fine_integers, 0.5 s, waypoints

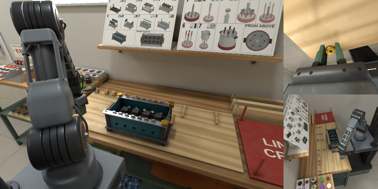R 365 250 69, 0 1 -100, -16 -99 -1, 26. Base. Camera -120 -298 560, 79 32 -52, 36 -93 -3
36547,25045,6894,-31253,2550,-16,2596,0,0,0

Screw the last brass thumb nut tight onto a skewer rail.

35408,15651,14040,-30789,-6254,-14,1636,1,0,-3
